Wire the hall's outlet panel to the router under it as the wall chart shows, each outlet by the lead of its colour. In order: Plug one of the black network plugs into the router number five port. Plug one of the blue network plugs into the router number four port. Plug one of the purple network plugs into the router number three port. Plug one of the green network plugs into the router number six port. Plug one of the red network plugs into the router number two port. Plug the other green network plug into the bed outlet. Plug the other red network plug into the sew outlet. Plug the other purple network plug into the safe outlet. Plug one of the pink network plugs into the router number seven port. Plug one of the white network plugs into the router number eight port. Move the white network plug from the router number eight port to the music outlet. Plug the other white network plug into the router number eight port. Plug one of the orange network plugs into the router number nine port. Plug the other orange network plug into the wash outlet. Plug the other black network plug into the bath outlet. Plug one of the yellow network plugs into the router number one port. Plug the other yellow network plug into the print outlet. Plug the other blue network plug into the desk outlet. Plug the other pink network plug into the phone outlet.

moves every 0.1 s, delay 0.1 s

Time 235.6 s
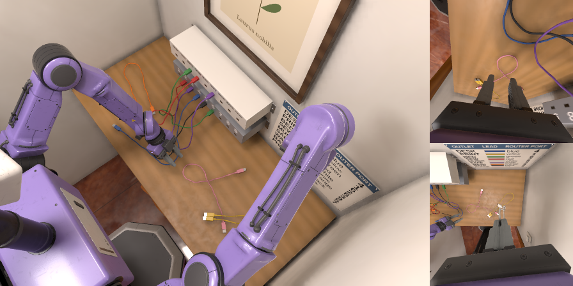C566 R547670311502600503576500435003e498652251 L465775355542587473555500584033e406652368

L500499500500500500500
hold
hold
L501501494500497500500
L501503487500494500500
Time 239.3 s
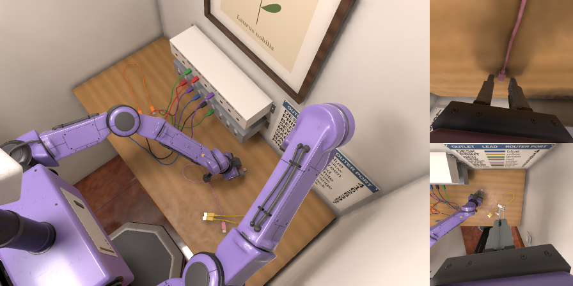C566 R547670311503600503576500435003e498652250 L527798353549586516470500595033e432704360

L500509500
hold
hold
hold
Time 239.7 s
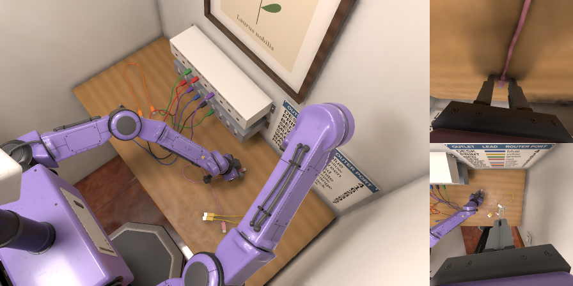C566 R547670311503600503576500435003e498652250 L528801353549585516469500595033e432707358

hold
hold
L500501500500500500468
hold
hold
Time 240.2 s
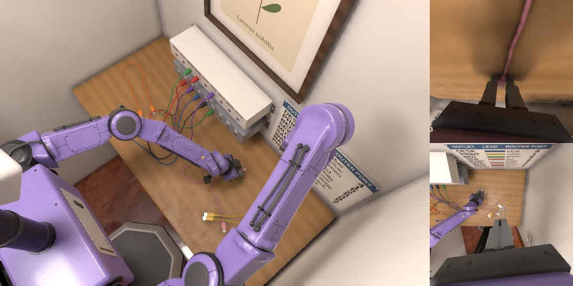C566 R547670311503600503576500435003e498652250 L527801353549585516469500595014e432707358

hold
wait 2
L500498500
L500494500e498498504
L499484501
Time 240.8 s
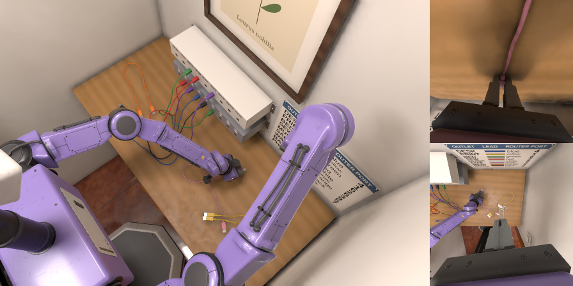C566 R547670311502600503576500435003e498652250 L527801353549585516469500595014e432707358

L497473504500499500500
L490463510500496500500
L482459516500494501500
L472457525500490501500e480459527
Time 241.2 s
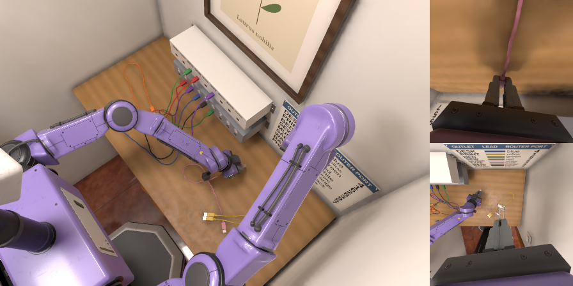C566 R547670311502600503576500435003e498652250 L526791355549585517467500594014e431701362

L466457531500488501500e474460529
L462456534499487501500
L461456535499487501500
L461458535499486502500
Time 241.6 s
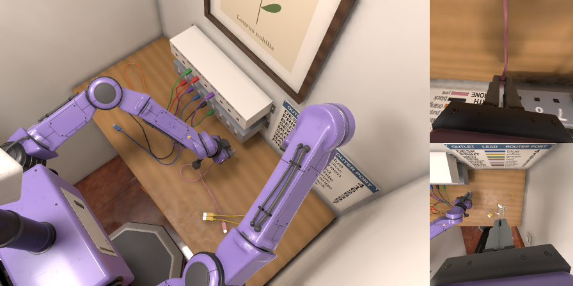C566 R547670311502600503576500435003e498652250 L514776365546586523455500589014e422686372

L462463534500486502500e465468518
L465479532500488502500
L471497530500490501500
L480515531500493501500
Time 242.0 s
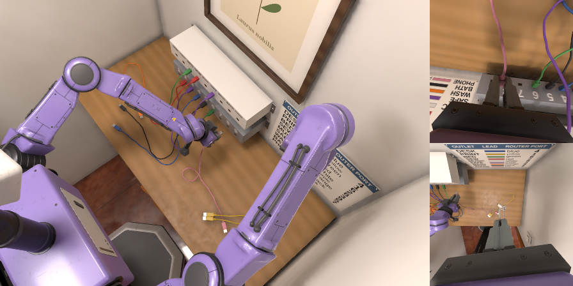C566 R547670311502600503576500435003e498652250 L501765377541586530441500581014e411674379

L488525532
L496526533500498501500
L501521531500499500500e498519507
L503512523
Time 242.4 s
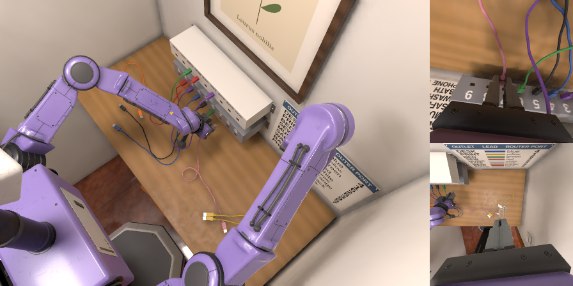C566 R547670311503600503576500435003e498652250 L498772389539587532437499578014e408677382

L503507514
L502503507
L502501503
hold
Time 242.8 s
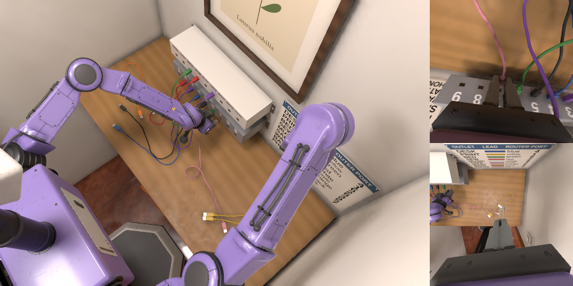C566 R547670311503600503576500435003e498652251 L499775394539587532437500578014e408681383

hold
hold
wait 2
L501500501
L503500503499500500500
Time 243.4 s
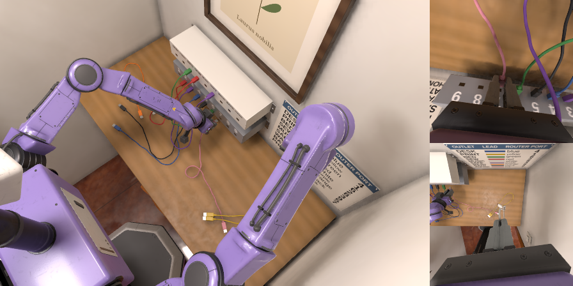C566 R547670311502600503576500435003e498652251 L499775394539586532437500578014e408681383

L506500504
L507500506
L507500506
L507499506
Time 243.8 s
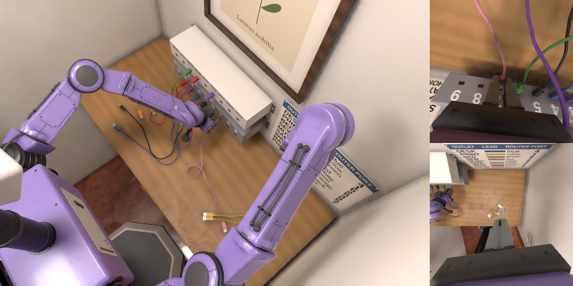C566 R547670311503600503576500435003e498652251 L501775395539587531437500578014e409682383

L507499506
L506499505
L507500506
L507500506
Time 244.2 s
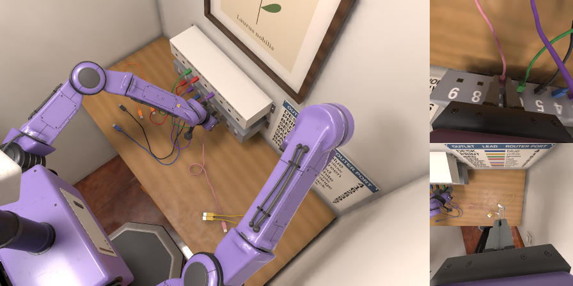C566 R546670311503600503576500435003e498652251 L503775397539587531437500578014e410684382

hold
hold
hold
hold
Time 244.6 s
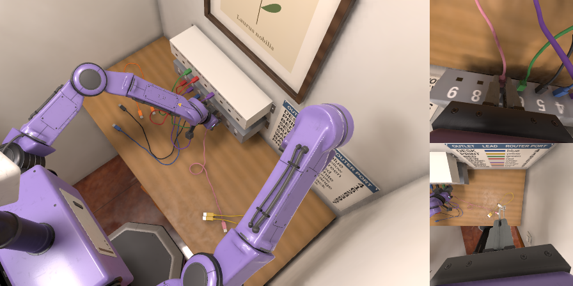C566 R546670311503600503576500435003e498652251 L503775397538587531437500578014e411684382

L506501505501500498500
L509501507
L511501510502500497500
L513501511502500497500
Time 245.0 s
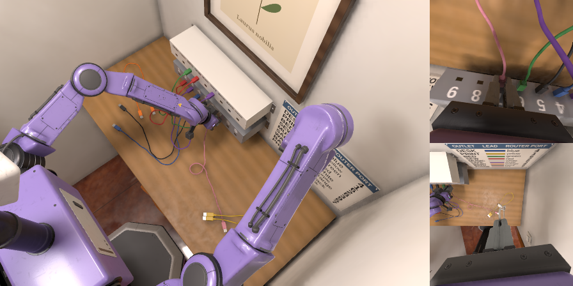C566 R546670311503600503576500435003e498652251 L504775398539587531437500578014e411685382

L511501510
hold
L507501507501500498500
L504501504501500499500e496501503
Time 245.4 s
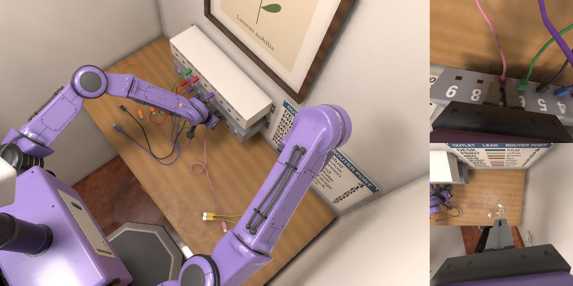C566 R545669310503600503576500435003e498652251 L504775398539587532437500578014e412686381

L500500501500500499500e495499504
L498500499499500500500
L498500498
L498500498
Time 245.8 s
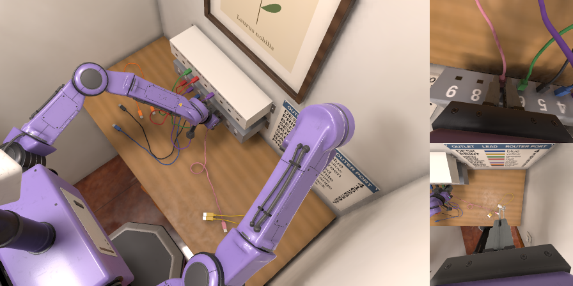C566 R547670311502600503576500435003e498652250 L504775398539587531437500577014e411685382

hold
hold
hold
hold
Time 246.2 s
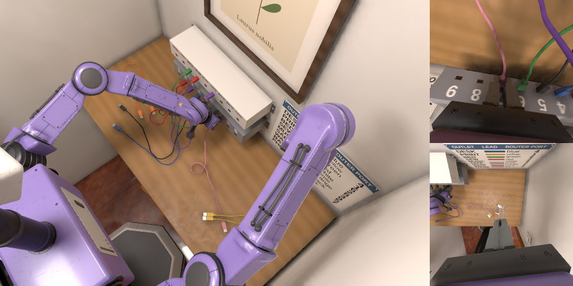C566 R547670311502600503576500435003e498652250 L504775398539587531437500577014e411685382

hold
L499500499500500500510
L499500499500500500507
hold
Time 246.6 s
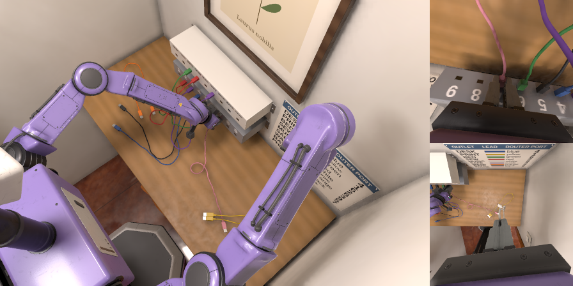C566 R547670311502600503576500435003e498652250 L504775398539587531437500577022e411685382

hold
L499500499
L498500498
L497499498
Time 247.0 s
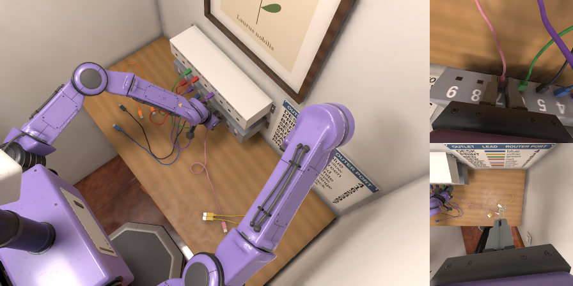C566 R547670311502600503576500435003e498652250 L504775398539587532437500577021e411685382

L497499499
hold
hold
hold
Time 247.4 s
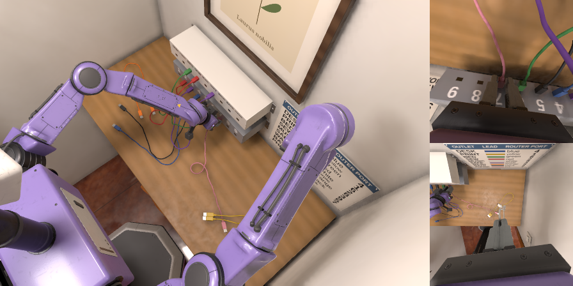C566 R547670311502600503576500435003e498652250 L503775397539587532437500577021e410684382

L500500499500500500479
hold
hold
hold
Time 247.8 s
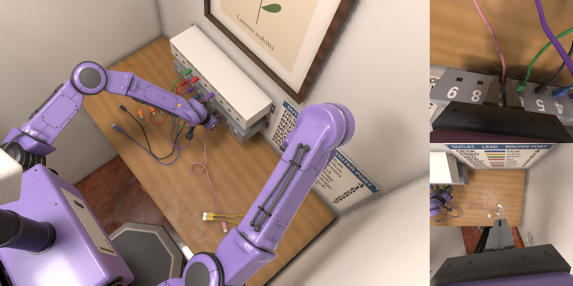C566 R547670311502600503576500435003e498652250 L503775397539587532437500577014e410684382

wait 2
L500500500500500499500
L500501500501500498500
L502501502502500497500
L504501503503501496500
L508501506503500496500
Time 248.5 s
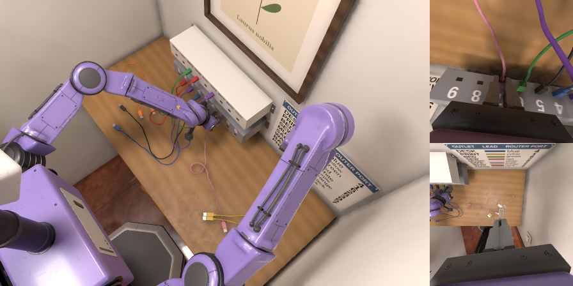C566 R546670311503600503576500435003e498652250 L503775397541585533437500577014e410684382

L511501509503500496500
L512501510
L512501511
L510501509
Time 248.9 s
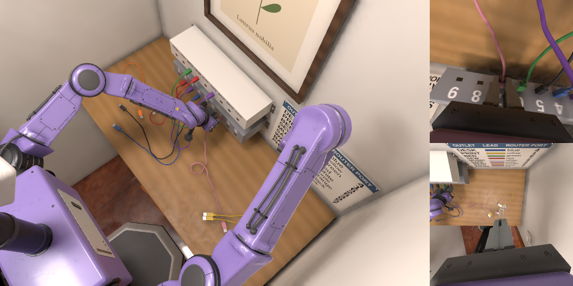C566 R545669310503600503576500435003e498652250 L503775397542584534437500577014e411684382

L506501507501500499500
L503500504
L500500501500500500500
hold
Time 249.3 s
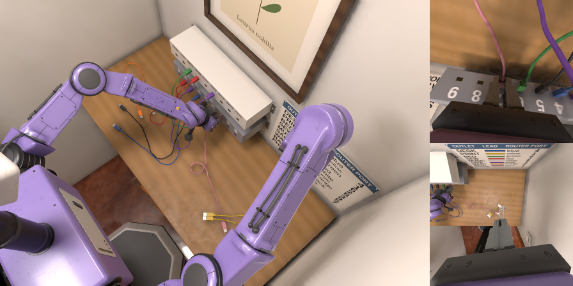C566 R546670311503600503576500435003e498652250 L503775397542584534437500577014e411684382

hold
L501500500
hold
hold
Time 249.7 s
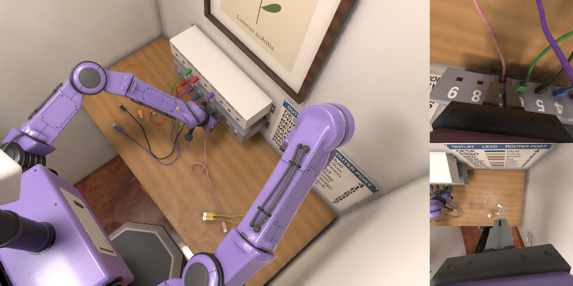C566 R547670311503600503576500435003e498652250 L503775397542584534437500577014e410683382

L501500500500500500509
hold
L500500501500500500513
hold
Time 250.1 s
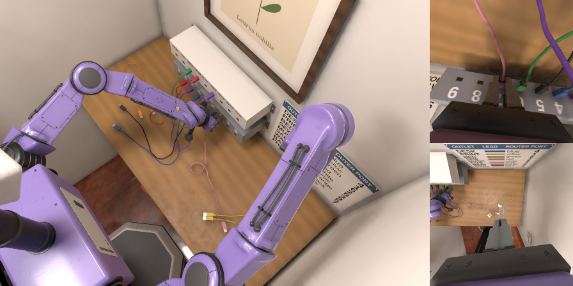C566 R547670311503600503576500435003e498652250 L503775397542584534436500577026e410683382

L499500500
L498496498
R499500500 L496492494e494494502
R498504503500501500500 L495487486e493491502
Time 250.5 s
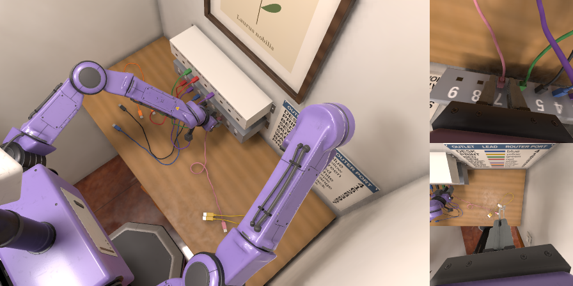C566 R547670311502600503576500435003e498652250 L503775397542584534437500577027e410683382

R495509507500503500500 L494485478
R492518515500506500500 L494481470
R489526521499508500500 L494477467
R487532526499509500500 L489468470499500501500
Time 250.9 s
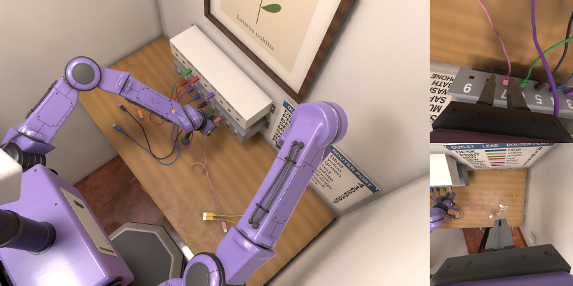C566 R545674314502600503573500431003e499653250 L501769389542584534437500577027e408678382

R485535529499510501500 L482460477499500502500
R484536530500510501500 L472453483497500503500e470468503
R483536531500511501500 L466451485496500504500e463470504
R484536530500511501500 L462449486496500505500e459472504
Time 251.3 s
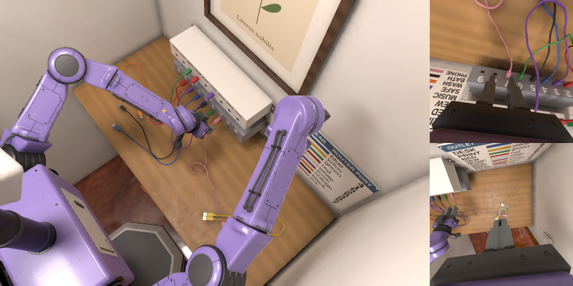C566 R540687325502600501564500423003e499655254 L494755381541585533437501577027e403668381

R484536530500511501500 L461449485496500506500e458473501
R485536530500511500500 L461449485495501506500e458477500
R485536529500511500500 L461450485495501506500e458479498
R486535526500510500500 L461449486495500506500e459482496
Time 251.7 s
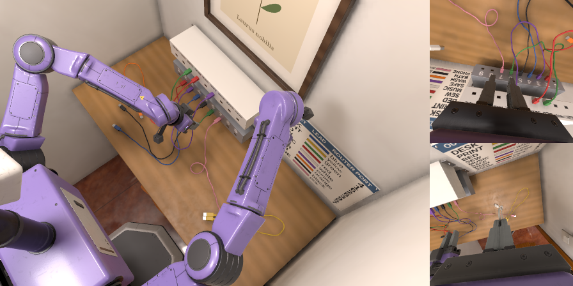C566 R535700335501600500553500415003e499659260 L480736376536589528437501578027e388658383

R488533522500509501500 L461449486495500507500e460484494
R491532515500508501500 L461449485495500507500e461487493
R495530510500508500500 L461449485495500506500e463488492
R496530507501508500500 L461449485496500506500e464489491
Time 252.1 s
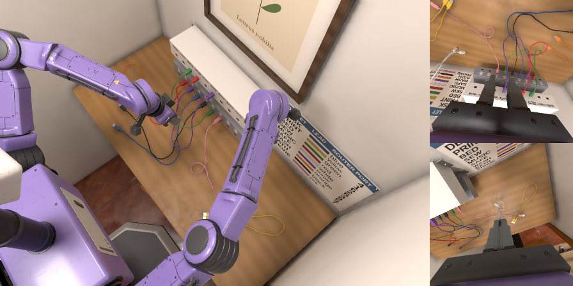C566 R531712343500600499543499410003e498664266 L466719371530593523437501578027e373652381

R496529505501507500500 L461448485496500506500e467492490
R495528504501506500500 L461449485495500507500e471500495
R495526502500505499500 L461449485495500507500e476507501
R494525500 L461448486495500506500e482510504
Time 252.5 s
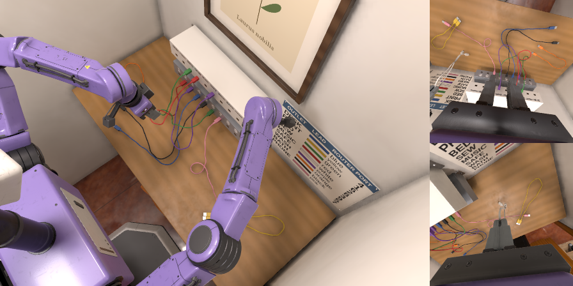C566 R529722345500600500535500406003e499666267 L452701366524595518437501578027e360650379

R492524498500502498500 L461449486495500506500e486509504
R491523496501500498500 L462450486495500506500e490506503
R489522495501500498500e508500489 L465453487496500506500e493503501
R486523492501500498500 L473463490497501505500e495499498
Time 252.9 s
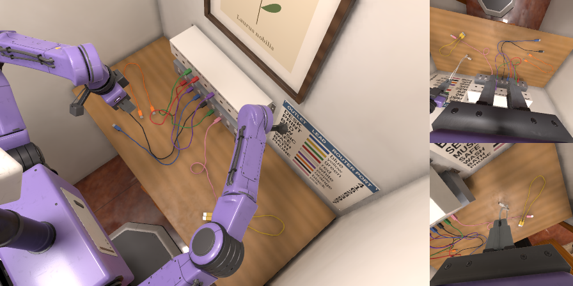C566 R527731344503600500533499406003e500667265 L439683361518598513437501578027e354653380

R482525491501500498500 L482474493e496496495
R477526489501500498500 L490486496e498497497
R473526487501500497500 L495493498499500502500e501499499
R470526485501500497500
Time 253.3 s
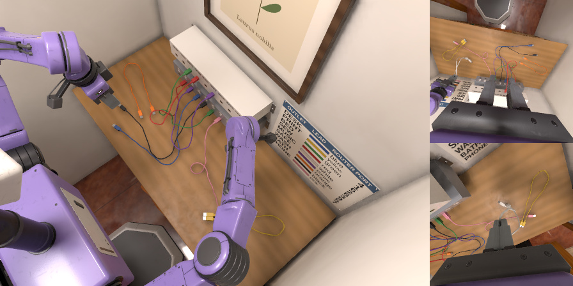C566 R520740341505600501533500405003e503666260 L432674359515598511438500578027e352653379

R469527485501500497500
R469526485502500497500
R469527485501500497500
R469526485501500497500
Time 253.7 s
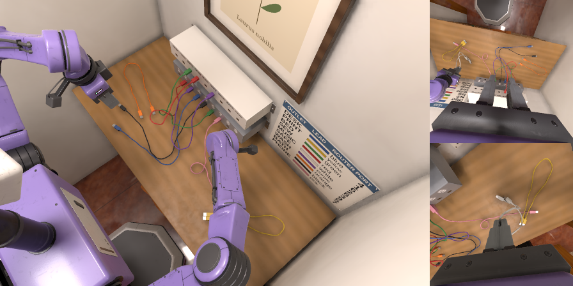C566 R509750336510599503532500405003e503663257 L432674359513599510438500578027e352653379

R469527485501500497500
R469526485501500497500
R469527485501500497500
R470527486501499497500
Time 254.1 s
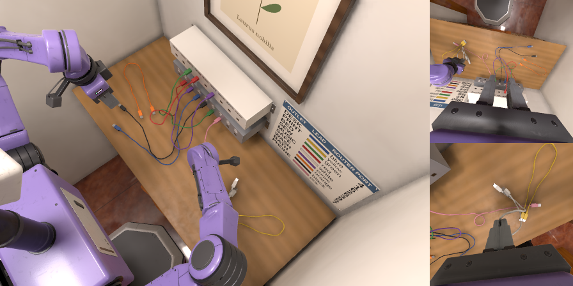C566 R498759331514599505532500405003e501660258 L432674359513599510438500578027e352653379

R473527487501500497500e492499513
R476527489501500497500e491501515
R478528490501500497500e490503517
R480529491502500497500e488504519 L500500500
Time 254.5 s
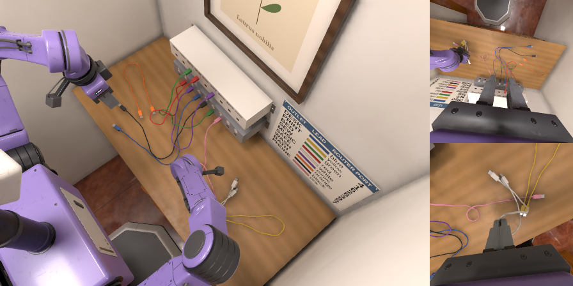C566 R488769327518598506532500405003e497659262 L432674359513599510438500578027e352653379

R480528491502500497500e487505520
R480528491501500497500
R480528491501500497500
R480528491501500497500
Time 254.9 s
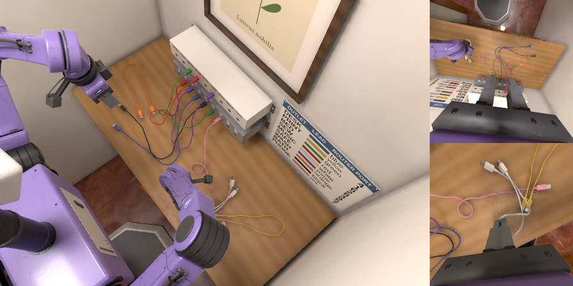C566 R481779324522597507532500405003e493661270 L432674359513599510438500578027e352653379

R481528491501500497500
R481527492501499497500e483512522
R482525492501500497500e485514520
R486519494e491513514
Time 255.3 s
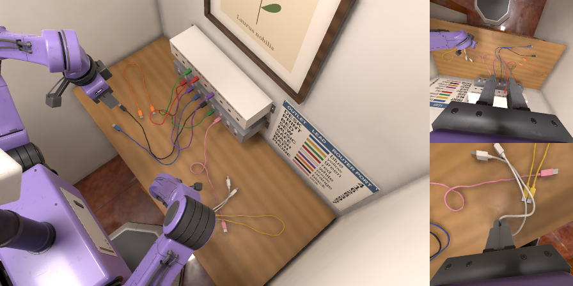C566 R474789321526596508533499405003e486664278 L432674359513599510438500578027e352653379

R491513495501500498500e498512508
R495507497e504510502
Re507508499
R499501500
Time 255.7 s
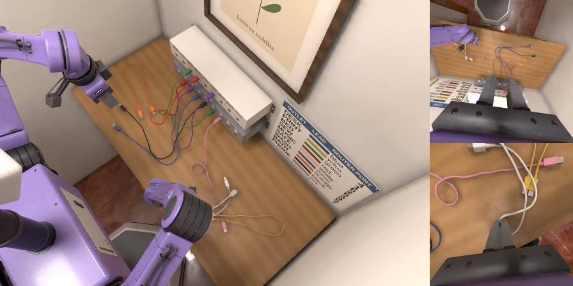C566 R471794319528596509532500405003e485669282 L432674359513599510438500578027e352653379

hold
hold
hold
hold
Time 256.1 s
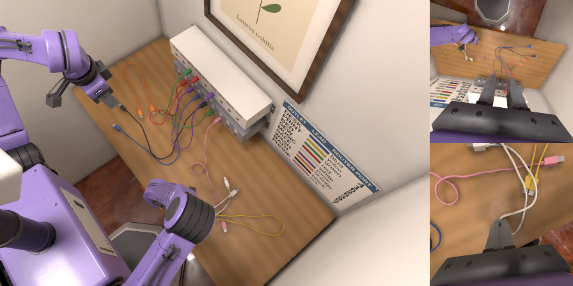C566 R471794319528596509533500405003e486670282 L432674359513599510438500578027e352653379

hold
R501501499500500500510
R500501500500500500520
R500502500
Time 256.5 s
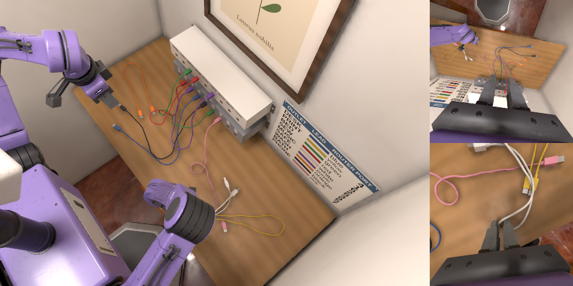C566 R471794319528596509533500405023e486670282 L432674359513599510438500578027e352653379

R500503500500500500516
hold
R500500499500501501508
R499493498500502502500
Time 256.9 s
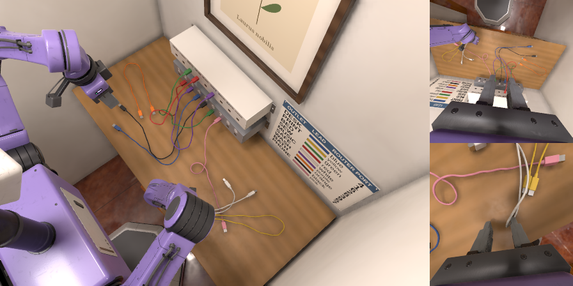C566 R471795319528596509533500405047e486671282 L432674359513599510438500578027e352653379

R499485497499503502500
R499477496499505503500
R500473495499508504500
R501471496499511505500e512482479
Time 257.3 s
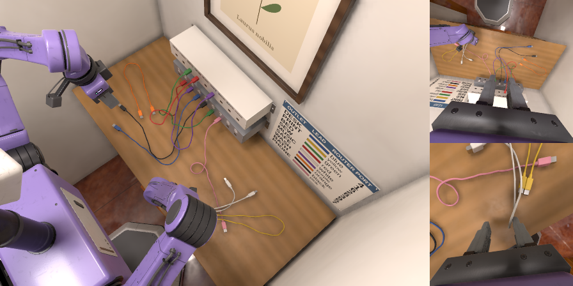C566 R471789318525596507528500404047e487667280 L432674359513599510438500578027e352653379

R504470496498514506497
R506470498498518506500
R507470498499520507496
R506470500500521507500
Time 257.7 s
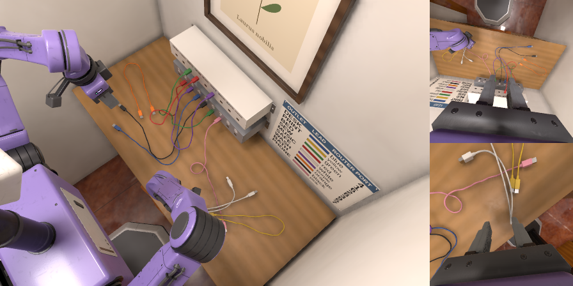C566 R472778317519598502510500401042e491661272 L432674359513599510438500578027e352653379

R506470500500521507500
R506471500500520506500
R506473500500519506500
R505479500500515505500
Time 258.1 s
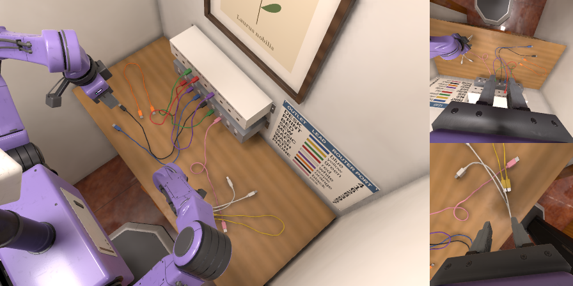C566 R474768317511599499485501401042e493655264 L432674359513599510438500578027e352653379

R504486500500510504497
R502493500500505502500
hold
R500499500500501500500
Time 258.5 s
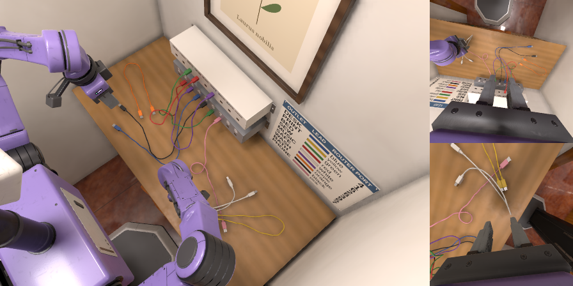C566 R475763317507600498473500404039e495653259 L432674359513599510438500578027e352653379

hold
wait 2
R501500500500501500500e503502499
R503501501501504499500e502502499
R507502503502509499500
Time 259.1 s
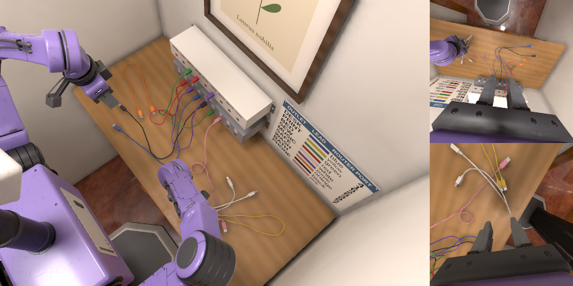C566 R476763317507600498472500404039e495653259 L432674359513599510438500578027e352653379

R512504505503516498500
R517506507504524497500e498500504
R523508508506531496500e498500505
R528509509508537496500e497500505
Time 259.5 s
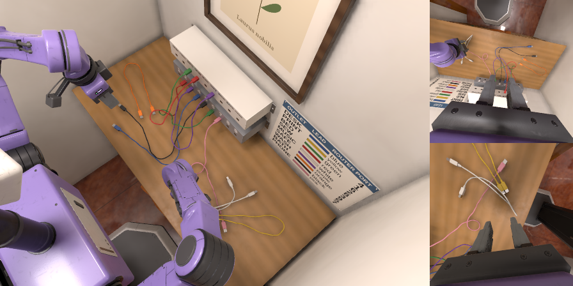C566 R480764319509600500452504412039e494653259 L432674359513599510438500578027e352653379

R534509511510543496500e495499505
R539508511512547496500e494499506
R544507512514550495500e494499506
R547505511516552495500e494498507
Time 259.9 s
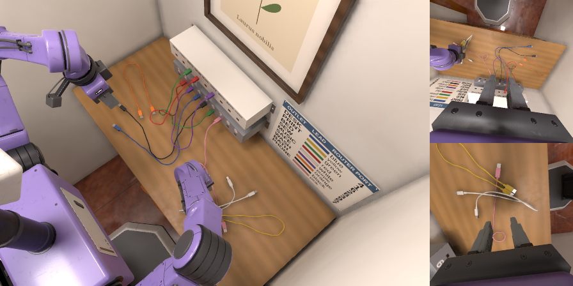C566 R492768322516599505415516450039e493653261 L432674359513599510438500578027e352653379

R549504511518553496500e493499507
R550501510520552497500e493498507
R550498509521550497500e492498507
R549495508521548498500e493498506
